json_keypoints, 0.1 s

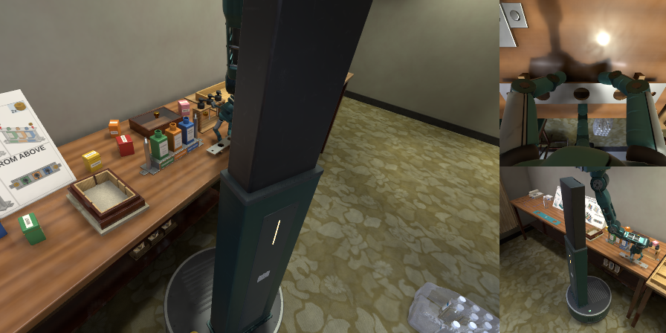R 363 -186 22, 1 0 -100, -13 -99 0, 61, tips 0 -39 153, 32 18 153, -35 20 153. Base. Camera -463 367 634, 61 -51 -61, -57 -82 12
{"arm": {"points": [362.1, -185.4, 142.2, 367.9, -145.8, 22.1, 357.6, -225.8, 22.3], "thumb": [0.0, -38.7, 152.5], "index": [31.6, 18.2, 152.6], "middle": [-35.2, 20.3, 153.3]}, "base": [0.0, 0.0, 0.000]}

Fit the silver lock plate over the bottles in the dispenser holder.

{"arm": {"points": [361.9, -185.2, 142.1, 367.2, -149.4, 22.0, 357.8, -221.6, 22.2], "thumb": [0.0, -34.7, 152.1], "index": [26.8, 15.8, 151.7], "middle": [-29.4, 16.9, 151.8]}, "base": [-0.1, 0.0, 0.000]}
